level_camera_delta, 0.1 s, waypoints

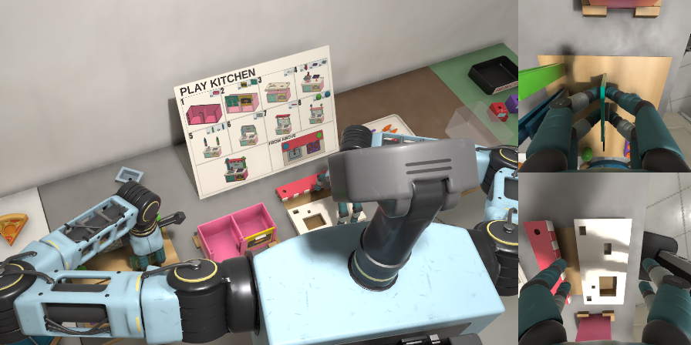R 264 1039 697, 0 100 0, 40 0 -92, 102, tips 19 -59 131, 19 59 131, -19 59 131, -19 -59 131. L -172 1058 544, 0 100 0, 44 0 -90, 0, tips 19 6 131, 19 -9 131, -19 -9 131, -19 7 130. Base. Camera 1109, 6 80 60, 100 -7 0

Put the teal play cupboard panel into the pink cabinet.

R501500500500500500501t500500500i500500500m500500500r500500500 L500488500501500501500t500487494i500519491m500519490r500484492 B501500500
